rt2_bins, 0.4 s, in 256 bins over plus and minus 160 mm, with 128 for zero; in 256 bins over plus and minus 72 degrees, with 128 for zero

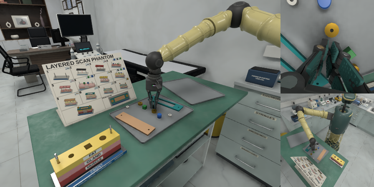R 709 -222 34, 1 -1 -100, 89 46 0, 8. Camera 404 385 431, 48 -75 -44, -85 -53 -2

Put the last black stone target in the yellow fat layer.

0 129 140 152 128 128 126 254
